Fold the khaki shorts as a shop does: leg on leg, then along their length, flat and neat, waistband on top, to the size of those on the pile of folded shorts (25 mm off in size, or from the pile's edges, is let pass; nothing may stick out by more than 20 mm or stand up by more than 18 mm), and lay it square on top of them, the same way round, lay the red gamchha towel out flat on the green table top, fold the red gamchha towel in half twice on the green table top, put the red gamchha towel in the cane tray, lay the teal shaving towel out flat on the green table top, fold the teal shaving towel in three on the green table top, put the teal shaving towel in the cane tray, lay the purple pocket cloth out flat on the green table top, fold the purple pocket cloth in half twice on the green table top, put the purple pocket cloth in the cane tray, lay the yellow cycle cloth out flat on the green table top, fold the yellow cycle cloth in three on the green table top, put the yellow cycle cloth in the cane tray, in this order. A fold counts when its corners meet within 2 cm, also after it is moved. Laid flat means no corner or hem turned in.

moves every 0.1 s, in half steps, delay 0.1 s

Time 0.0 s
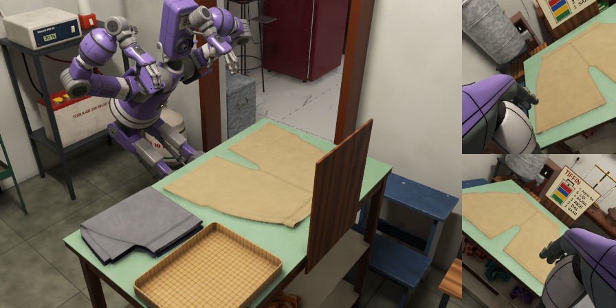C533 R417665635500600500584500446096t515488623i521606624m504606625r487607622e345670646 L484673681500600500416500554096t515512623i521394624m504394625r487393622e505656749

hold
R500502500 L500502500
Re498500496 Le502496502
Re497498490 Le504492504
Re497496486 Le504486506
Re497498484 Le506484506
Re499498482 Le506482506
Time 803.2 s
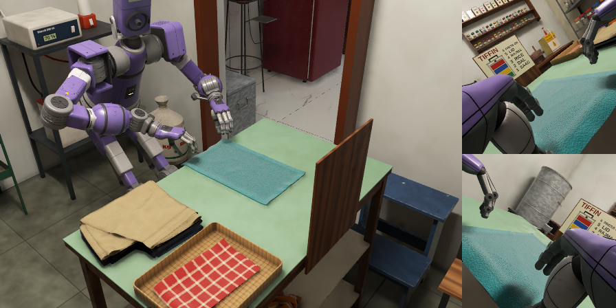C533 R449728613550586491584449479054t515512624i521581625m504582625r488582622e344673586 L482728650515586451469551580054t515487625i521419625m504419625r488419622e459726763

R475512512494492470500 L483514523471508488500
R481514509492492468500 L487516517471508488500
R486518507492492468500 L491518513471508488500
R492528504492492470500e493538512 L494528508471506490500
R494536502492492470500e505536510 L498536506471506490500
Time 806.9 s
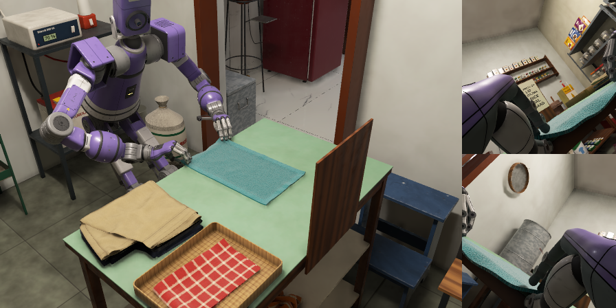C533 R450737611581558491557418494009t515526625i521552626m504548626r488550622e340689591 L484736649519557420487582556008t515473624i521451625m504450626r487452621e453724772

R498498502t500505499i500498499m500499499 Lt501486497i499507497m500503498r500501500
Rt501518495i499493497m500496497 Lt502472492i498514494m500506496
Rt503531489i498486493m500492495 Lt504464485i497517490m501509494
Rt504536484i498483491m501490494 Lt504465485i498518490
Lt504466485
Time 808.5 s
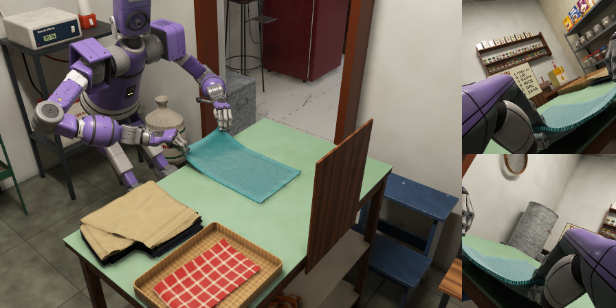C533 R450723611567574504573435479000t517536623i521549625m504545624r488547622e335674589 L483723650505575434470565570000t515466623i521452625m505454624r487453621e465717771

R498446500515500517500e494448496 L498444500515500517500
R498446500515500517500 L498446502515500517500
R498446502515500517500 L498446502513500517500
R498444502515500517500 L498444502513500515500
R496448502515500517500 L498446502513500515500
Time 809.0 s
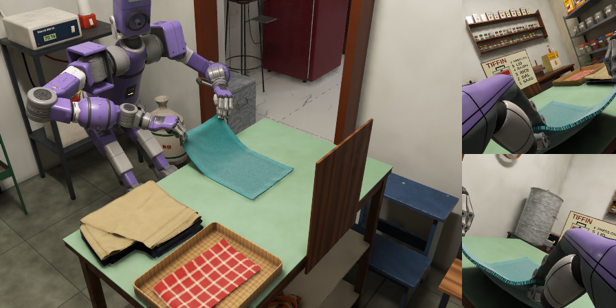C533 R449709612555582514582450472000t517536623i521549625m504545624r488547622e334660588 L482709651493582444461549578000t515466623i521452625m505454624r487453621e476710765

R496448504513500515500 L496446502513500513500
R494448504511500513500e494456506 L494448504511500511500
R494446504509502512500e492466506 L492446506509500512500
R494448504509502512500e494474506 L494448506509500512500
R496446504509500510500e496476506 L496446502509500510500
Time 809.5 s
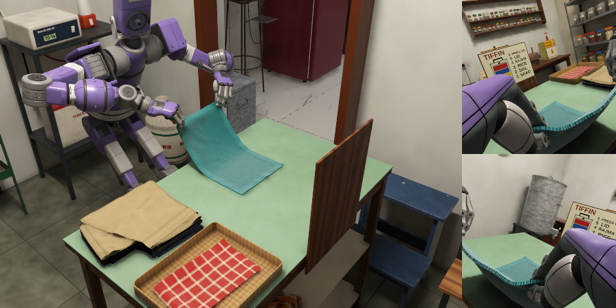C533 R447695613545586522587463467000t517536623i521549625m504545624r488547622e333649590 L481695652483586452456537582000t515466623i521452625m505454624r487453621e485702758

R498448502508500508500e494484504 L498448500506502508500
R500446500506500506500e498484504 L500446500504502506500
R500446500504500504500e498490502 L500446500502500504500
R500450500502500504500e502492502 L500450498502500502500
R500464500e502498500 L500464498502500502500
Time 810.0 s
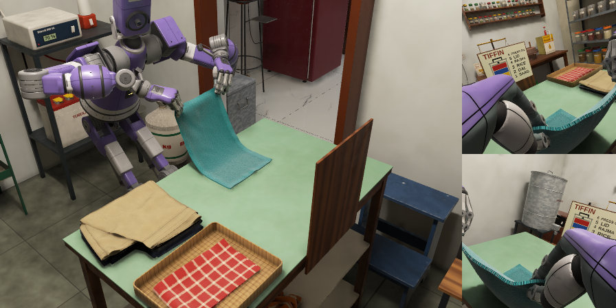C533 R447682614541587527589469466000t517536623i521549625m504545624r488547622e332646591 L480682653478587456455531584000t515466623i521452625m505454624r487453621e491695751

R500476500502500502500 L500476500
R500488500 L500488500
L500496500
hold
hold
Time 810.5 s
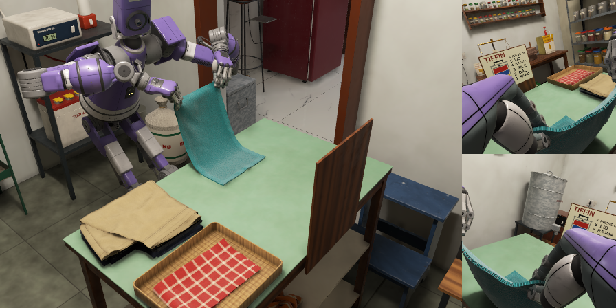C533 R446677614539588528589471465000t517536623i521549625m504545624r488547622e333646591 L480677653478588457454529584000t515466623i521452625m505454624r487453621e492693749

hold
hold
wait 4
R508498496 L508500494
R515496487 L515498487
R525496478e524504493 L525496478
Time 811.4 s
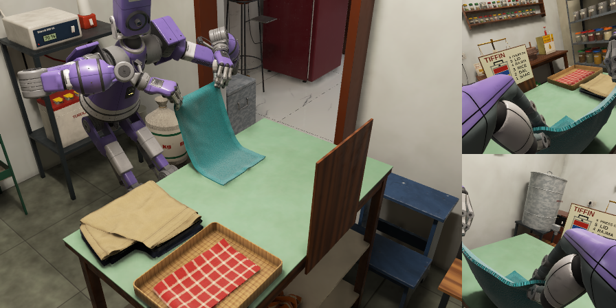C533 R447677613540588528589471465000t517536623i521549625m504545624r488547622e334645590 L481677652478588457454529584000t515466623i521452625m505454624r487453621e492693748

R531496474e527514488 L531494474m501509495
R532496472e527514488 L534494472
R534496472 L534496470
R534496472 L534498470t504467485
R534498470 L534498470
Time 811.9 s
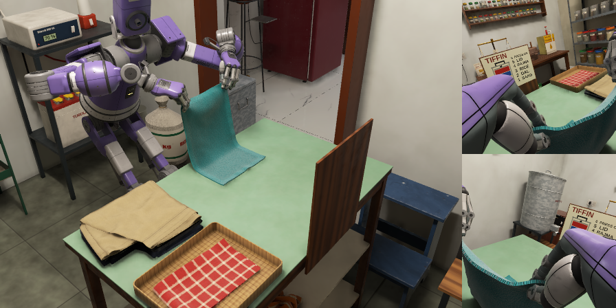C533 R455676606539588528589471465000t517536623i521549625m504545624r488547622e342647588 L489676645478588457455529584000t515466623i521452625m503455624r487453621e494692741

R534500470500500498500 L534500472
R534502470 L534500470
R534502470498500498500 L534502470
R534502470 L534504470498500498500
R534504470e532496498 L534504472
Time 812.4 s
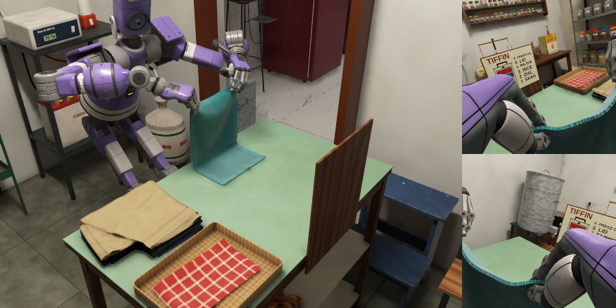C533 R464676599540587527589470466000t517536623i521549625m504545624r488547622e349647587 L498676637478588457455529584000t515465624i521451625m503455624r487453621e494691734

R532504470498502498500e526496498 L532506472
R530508472e526500498 L531508474498498498500
R529512474498500498500e526504498 L531512474
R527522476498500498500 L529522476498500498500
R527526476498500496500 L527526478498500496500
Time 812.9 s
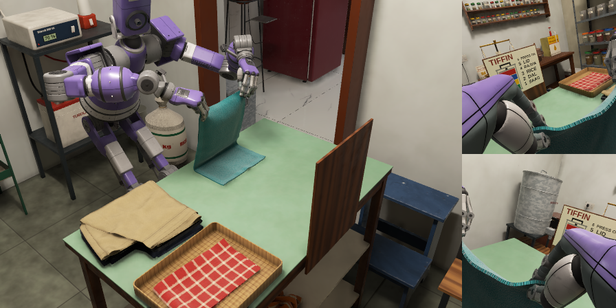C533 R472679591541587526589469466000t517536623i521549625m504545624r488547622e357647586 L506679630479587456455531583000t515465624i521451625m503455624r487453621e494692729

R527532476 L525532478
R527532478498500496500 L525534478498500498500
R525532478 L525532478498500496500
R525532478496502496500 L527530478496500496500
R525530478 L525530478496500496500
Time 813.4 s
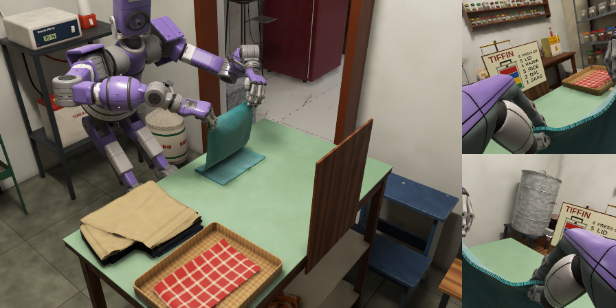C533 R479687586543587525588466467000t517536623i521549625m504545624r488547622e363652585 L513686624481587454456534583000t515465624i521451625m503455624r487453621e492695726

R525530478498500496500 L525532478
R525530478498500496500 L523530479498500496500
R523530479496500496500 L523530479498500496500
R519524483 L519526485498498496500
R513518487 L513520489
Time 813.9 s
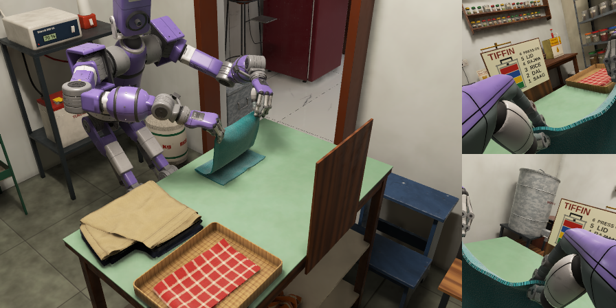C533 R485694580546586522587462468000t517536623i521549625m504545624r488547622e369658586 L519694619484586452457537582000t515465624i521451625m503455624r487453621e491697722

R506512494
R502504498500502498500 L502504498
R500500500
hold
hold
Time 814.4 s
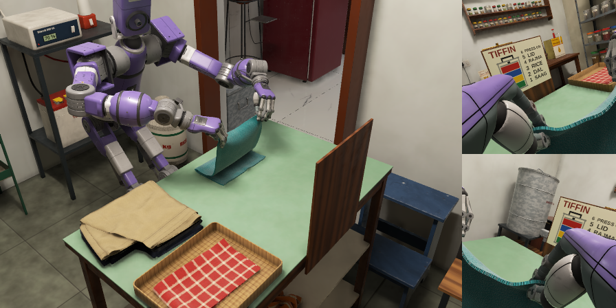C533 R487696579547586522586461467000t517536623i521549625m504545624r488547622e370659586 L520696617485586452457538582000t515465624i521451625m503455624r487453621e490697722

hold
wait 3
R502500496 L504500496
R505500490498498500500 L508500492498500498500
R511502485 L511502485
R515504481500500498500 L513504481
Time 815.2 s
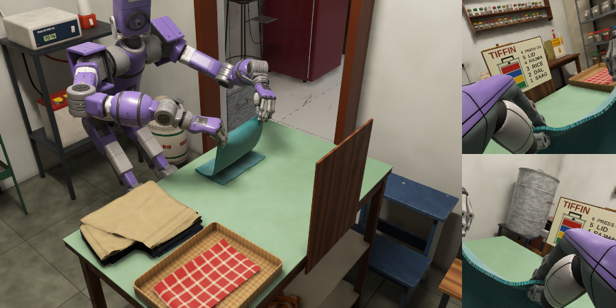C533 R488696577546586521586461468000t517536623i521549625m504545624r488547622e371661586 L522696616485586451457539581000t515465624i521451625m503455624r487453621e490697720

R517506481498502496500 L515504479498500498500
R517508483e520508503 L517506483498500496500
R519508483496500496500e520510505 L519510485498500496500
R517510485e520514505 L517512485496500496500
R515510487498500496500e514516505 L513510487
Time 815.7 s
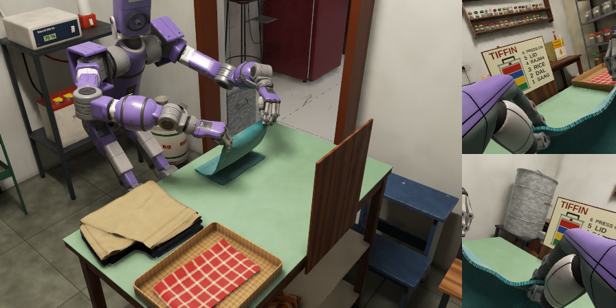C533 R492698573549585519585458469000t517536623i521549625m504545624r488547622e376664587 L526698611487585449458542581000t515465624i521451625m503455624r487453621e489696716

R509510489 L510510491498500498500
L506502496
R502502500
hold
hold
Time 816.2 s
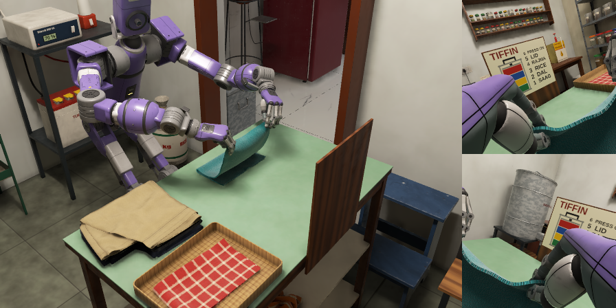C533 R494700571550585519585457469000t517536623i521549625m504545624r488547622e377666587 L527699610488585448458543580000t515465624i521451625m503455624r487453621e489696714

hold
R504504496498500498500 L504506496
R510510491 L510510491498500498500
R513518489498500498500 L511516489498500496500
R511522489498500496500 L512522491498500496500
R504526496496500496500 L506528496498500496500
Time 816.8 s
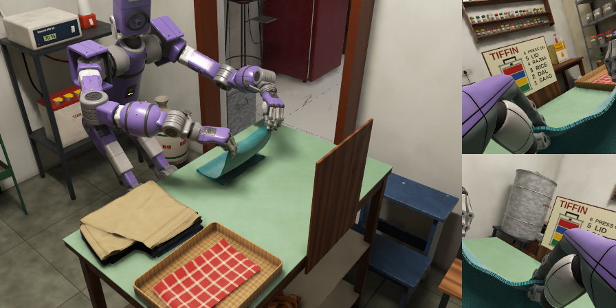C533 R496703570551584518584455470000t517537623i521549625m504545624r488547622e380669588 L529702608489584447459545580000t515465624i521451625m503455624r487453621e488696713

R496528500496500496500 L498528502496500496500
R490524509 L490526509
R487518511 L485518513
R483512517500500498500 L481512515
R479508519 L479508517
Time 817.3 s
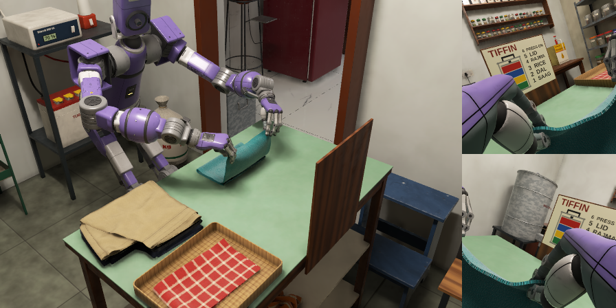C533 R493708571553583516583453471000t517537623i521549625m504545624r488547622e376672588 L527708610491583445460547579000t515465624i521451625m503455624r487453621e487701717

R475504522e473474490 L477506521
R475502522 L475502522
R475504522500500500500 L475504524500500498500e498512534
R475504520498500498500 L475504522498500498500e496510534
R477508521e482468495 L477508519498500498500
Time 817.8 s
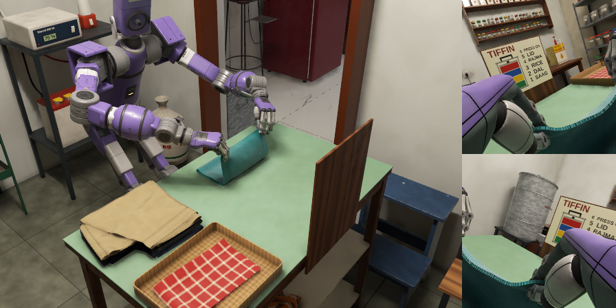C533 R487709577554583515582451471000t517537623i521549625m504545624r488547622e370664586 L521709616492583445460548578000t515465624i521451625m503455624r487453621e486705725

R477510523e470518496 L477510517498502498500
R479510523498500498500e464548496 L479508517498502496500
R477512515e464550498 L479510517
R479512517496500496500e468546502 L481512519498500496500
R481514515496500494500 L481514517496500496500
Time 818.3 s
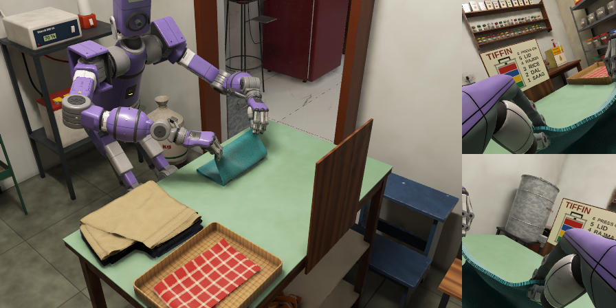C533 R482712582555582514582450472000t517537623i521549625m504545624r488547622e362672585 L515711620494582443462551577000t515465624i521451625m503455624r487453621e484710732

R481520515 L481520515496500496500
R483522515498500496500 L483524515496500496500
R487520511498500496500 L487520513
R490516509498500496500 L490516509
R494508504 L494508504
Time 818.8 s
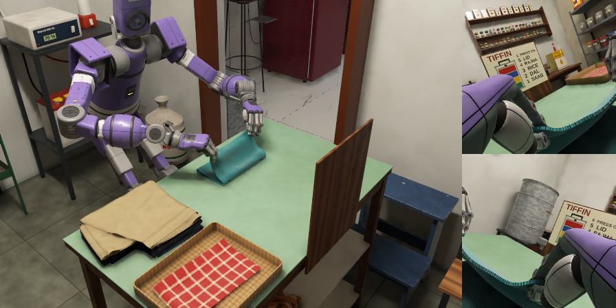C533 R478716585558580511580446473000t517537623i521549625m504545624r488547622e357681587 L512716624496581441463554576000t515465624i521451625m503455624r487453621e481713737

L498504500500500498500
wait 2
L500500500
hold
R498504502 L496504502
R494508506498500498500 L494508506
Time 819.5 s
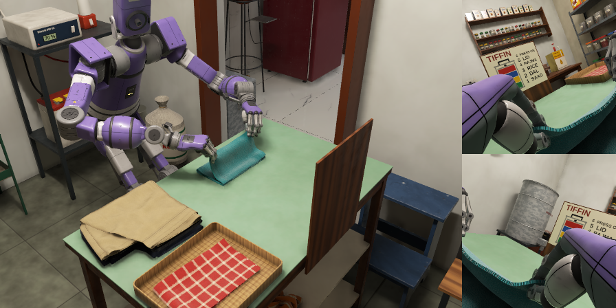C533 R477717585559580511580446473000t517537623i521549625m504545624r488547622e356682587 L511717624497581441464554576000t515465624i521451625m503455624r487453621e480714738

R491512511 L490512509498500498500
R487514511498500496500 L487514511496500496500
R487518511498500496500 L485518513
R485518513498500496500 L487516513498500496500
R487518513496500496500 L487518513498500496500
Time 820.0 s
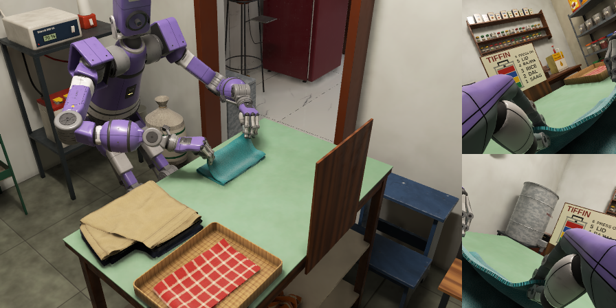C533 R474721588561579510578443475000t517537623i521549625m504545624r488547622e352689589 L508721627499579439465557574000t515465624i521451625m503455624r487453621e478717742

R485518511 L485518513496500496500
R487518513498500496500 L487518513496500496500
R487518513496500496500 L487518513498500496500
R487520513496500496500 L485520511498502496500
R487518511496500494500 L487520511496500496500
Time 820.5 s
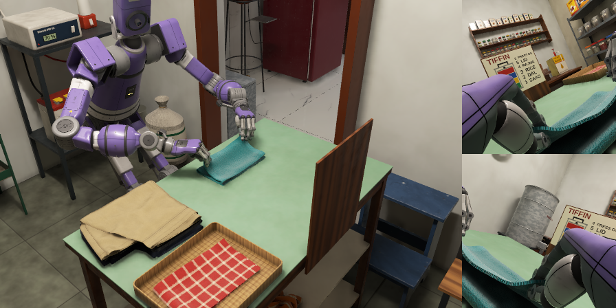C533 R471725591563577507576440477000t517537623i521549625m504545624r488547622e348696593 L505725630501577437467560573000t515465624i521451625m503455624r487453621e474719747

R487520511496500494500 L487520513496500494500
R487520513496500494500 L487518513496500494500
R489516511 L488514509496500496500
R492512506498500496500 L492514506498500496500
R496506502 L496508504498500498500
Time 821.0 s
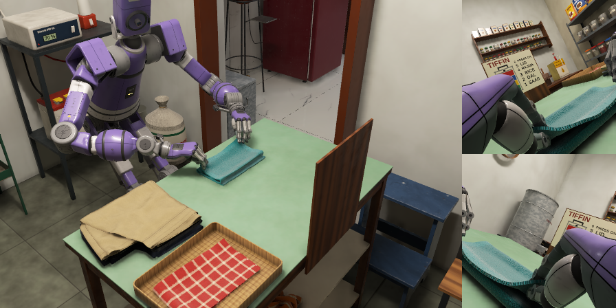C533 R468730594566575504574436479000t517537623i521549625m504545624r488547622e344703597 L502729632504575434469564570000t515465624i521451625m503455624r487453621e470722751

hold
hold
hold
R502496498 L502496496
R506490496502500502500 L506490494502500502500
R510484491502500504500 L510484491504500504500
